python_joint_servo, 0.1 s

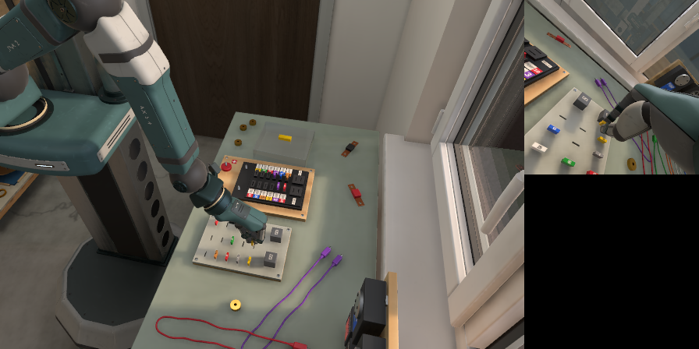R joints -83 51 117 -30 0, 109 527 775, 1 9 -100, 12 99 9, 0, tips 15 36 124, 17 50 125, 7 44 63. Torso joints 645. Base. Camera 588 656 1533, -66 -15 -73, -21 98 -1
arm.servo_j([-1.451, 0.895, 2.039, -0.526, -0.004])
arm.gripper.move(0.000)
arm.move_thumb(0.015, 0.036, 0.124)
arm.move_index(0.017, 0.050, 0.125)
arm.move_middle(0.007, 0.044, 0.063)
torso.move(0.645)
base.move(0.000, 0.000, 0.000)

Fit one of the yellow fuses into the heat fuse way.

arm.servo_j([-1.441, 0.893, 2.034, -0.521, -0.005])
arm.move_thumb(0.016, 0.047, 0.121)
arm.move_index(0.018, 0.045, 0.123)
arm.move_middle(0.007, 0.045, 0.063)
